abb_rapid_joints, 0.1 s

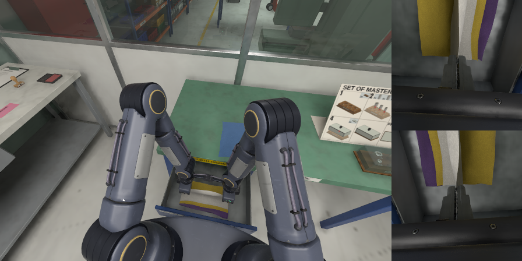R joints -32 63 -18 122 -37 5 -29, 331 -82 791, 0 0 -100, 100 -2 0, 2. L joints -13 59 -2 123 -84 18 5, 336 103 791, 0 0 -100, -100 2 0, 2. Torso joints 577. Base. Head 10 50. Camera 49 14 1586, 63 11 -77, 17 -98 0
T_ROB_R: MoveAbsJ [-31.9,63.3,-17.6,121.9,-36.9,5.0,-29.4], vmax, fine, tool0;
T_ROB_R: g_MoveTo 2.2;
T_ROB_L: MoveAbsJ [-12.9,59.5,-2.2,122.8,-83.9,17.6,4.7], vmax, fine, tool0;
T_ROB_L: g_MoveTo 2.1;
Set_torso [577.1];
Set_base [0.0,0.0,0.0];
Set_head [10.0,50.0];

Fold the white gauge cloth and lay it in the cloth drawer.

T_ROB_R: MoveAbsJ [-30.3,64.8,-17.1,119.5,-37.3,5.5,-30.0], vmax, fine, tool0;
T_ROB_R: g_MoveTo 0.0;
T_ROB_L: MoveAbsJ [-11.7,61.1,-1.9,120.3,-82.8,17.9,2.5], vmax, fine, tool0;
T_ROB_L: g_MoveTo 0.0;
Set_base [0.0,-0.1,0.0];
